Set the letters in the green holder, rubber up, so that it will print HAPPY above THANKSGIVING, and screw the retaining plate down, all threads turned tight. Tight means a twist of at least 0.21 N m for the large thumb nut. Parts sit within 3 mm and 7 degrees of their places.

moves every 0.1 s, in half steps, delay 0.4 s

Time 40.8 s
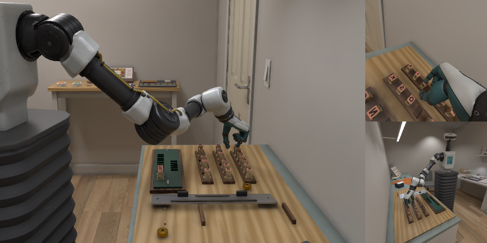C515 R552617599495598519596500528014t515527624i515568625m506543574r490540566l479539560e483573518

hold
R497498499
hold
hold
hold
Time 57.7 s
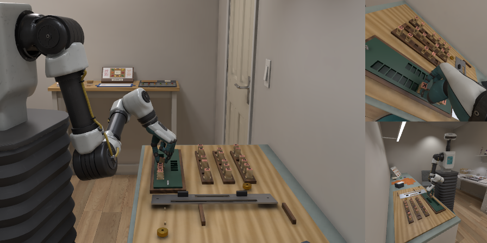C515 R486622574489599500599511502005t515532624i516560625m507545563r490543556l478541550e444596499

R493512494512500493500
R496508500
hold
hold
R498500501
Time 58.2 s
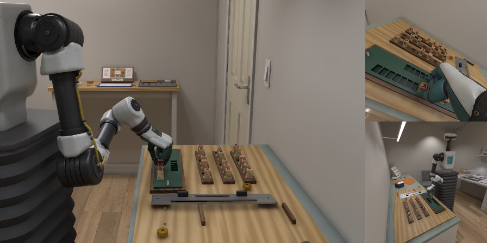C515 R485624572501598520600499501006t515532624i516559625m507545563r490543556l478541550e436596486

hold
Rt501507498i501494498
Rt499500500i500499500
Rt500498500i500502500
Rt500496500i499504500
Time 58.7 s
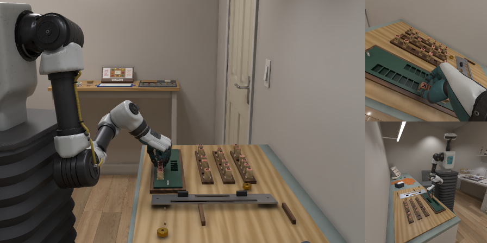C515 R485625572501598521600498501006t515532624i516559625m507545563r490543556l478541550e436596486

R499492503t500494500i499507500m500500502r500499502l500499501
R498480501t500496500m500498507r500497503l500499503
R506466508t500499500i500503500m500499504r500498506l501498506
R520456518m500499506r500499504l500500504
R544460534m500500505l500500502
R568476550500498500500m500500505r500500502l500500502
R584490560
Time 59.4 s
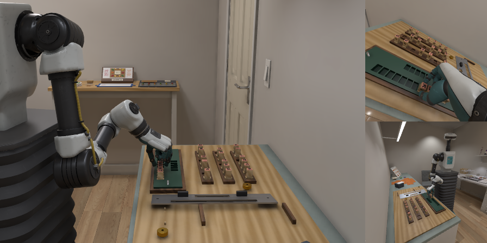C515 R485623571501598520600498501015t515525625i515567626m507544567r490541558l478540553e437596487

R590494566500498500500m500500502r500500502
R590496566r500500502l501500502
R588496565500498500500r500500502
R588496565r500500502
R587494563500498500500
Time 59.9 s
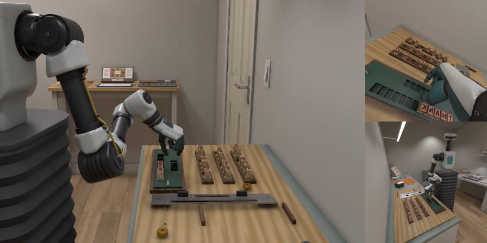C515 R499617581501598521600499502014t515526625i515567626m507544573r490540563l478540557e457592497

R587496563
R587496563502498499500
R575498555
R562496544502498499500
R541498531500498500500
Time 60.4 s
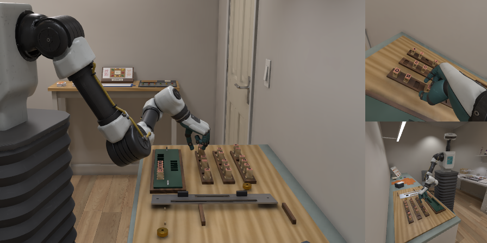C515 R522617597500598520600500504014t515526625i515567626m507543574r490540566l479540559e468585514

R526500520
R511502511
hold
hold
hold
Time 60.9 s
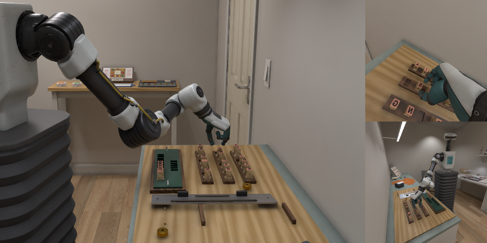C515 R537617608499598521600500505014t515526625i515567626m507544574r490540566l479540559e471580527

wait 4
R498494496
hold
hold
hold
R497516499
